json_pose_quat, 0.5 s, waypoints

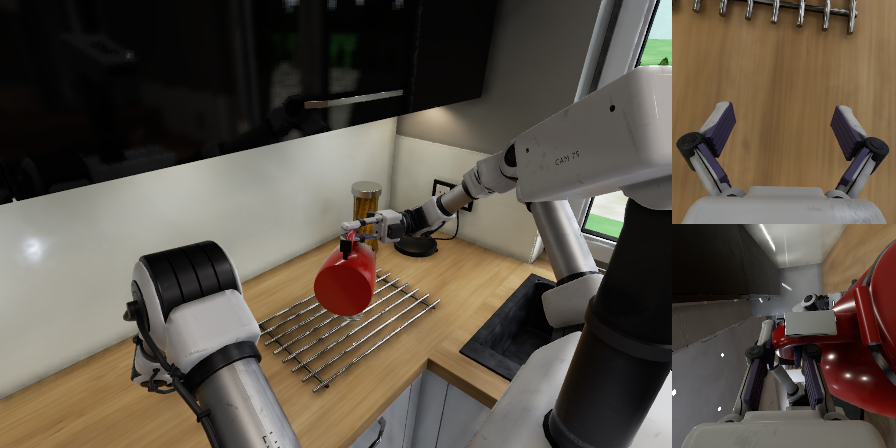R 606 -285 1204, 35 94 7, -6 10 -99, 16. L 609 49 970, 3 -64 -77, -100 -4 0, 96. Camera 63 329 1632, 62 -65 -44, -72 -69 1
{"right": {"position": [0.606, -0.285, 1.204], "rotation": [0.725, -0.665, 0.151, -0.096], "gripper": 0.016}, "left": {"position": [0.609, 0.049, 0.970], "rotation": [0.237, 0.679, -0.650, 0.246], "gripper": 0.096}}

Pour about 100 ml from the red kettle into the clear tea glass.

{"right": {"position": [0.607, -0.287, 1.206], "rotation": [0.732, -0.657, 0.156, -0.091], "gripper": 0.000}, "left": {"position": [0.608, 0.049, 0.971]}}
